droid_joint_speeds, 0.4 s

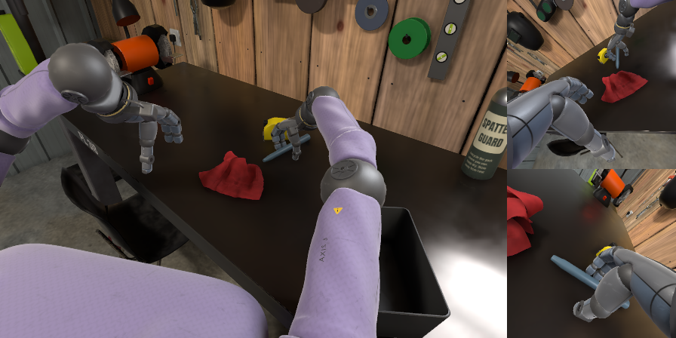R joints 117 11 -114 32 136 -55 -36, 771 -139 916, 3 3 -100, 68 73 4, 50, tips 16 4 105, 26 69 107, 7 69 107. L joints 122 17 -62 110 78 -116 85, 475 49 1080, 0 0 -100, -100 0 0, 83, tips 17 11 104, 26 -92 107, 7 -92 107. Torso joints 178. Camera 59 -247 1382, 77 22 -59, 25 -97 -4

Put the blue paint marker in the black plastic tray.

[0.00, -0.01, 0.00, -0.01, 0.00, -0.01, -0.01, 0.50, 0.000, 0.023, 0.001, 0.000, -0.010, 0.000, 0.000, -0.010, 0.001, 0.00, 0.00, 0.00, 0.00, 0.00, 0.00, 0.00, 0.00, 0.000, 0.000, 0.000, 0.000, 0.000, 0.000, 0.000, 0.000, 0.000, 0.000]
